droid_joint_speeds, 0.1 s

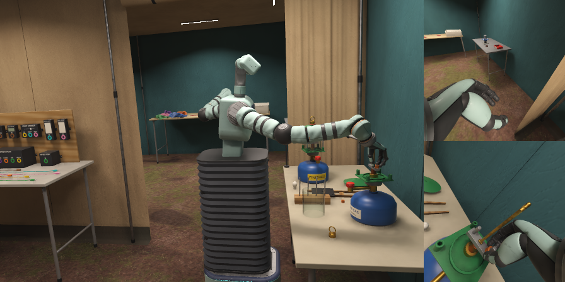R joints 57 56 -22 50 103 -78 -6, 635 -441 249, 0 8 -100, 94 35 3, 10, tips 13 27 105, 18 49 105, 3 51 105. L joints -67 23 93 115 124 -86 74, -2 621 388, 65 -19 -74, -8 -98 19, 30, tips 13 -18 104, 18 -61 105, 3 -60 105. Torso joints 261. Base. Camera 244 -1858 638, -20 96 -18, 98 19 -7

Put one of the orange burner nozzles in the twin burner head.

[0.19, 0.03, 0.11, -0.44, 0.15, -0.18, -0.44, 0.82, 0.000, 0.000, 0.000, 0.000, 0.000, 0.000, 0.001, 0.016, -0.001, 0.00, 0.00, 0.00, 0.00, 0.00, 0.00, 0.00, 0.62, 0.000, 0.000, 0.000, 0.000, 0.000, 0.000, 0.000, 0.000, 0.000, 0.000, 0.000, 0.000, 0.00]
